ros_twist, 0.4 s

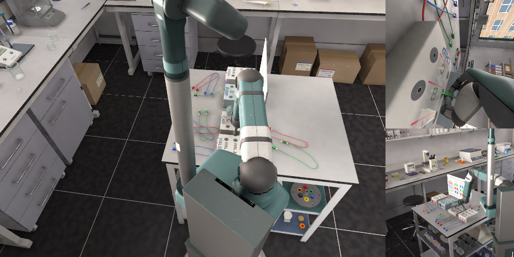R 573 384 54, 77 -7 -63, 9 100 1, 2, tips 18 34 106, 19 56 108, 6 46 63. Base. Camera -366 -159 1173, 46 45 -76, 66 -75 -5

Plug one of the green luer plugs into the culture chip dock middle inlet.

twist: {linear: {x: 0.000, y: -0.002, z: -0.011}, angular: {x: 0.00, y: 0.00, z: 0.00}}
gripper: {position: 0.000}
thumb: {thumb_x: 0.000, thumb_y: 0.000, thumb_z: 0.000}
index: {index_x: 0.000, index_y: 0.000, index_z: 0.000}
middle: {middle_x: 0.000, middle_y: 0.000, middle_z: 0.000}
cmd_vel: {linear: {x: 0.000, y: 0.000}, angular: {z: 0.000}}
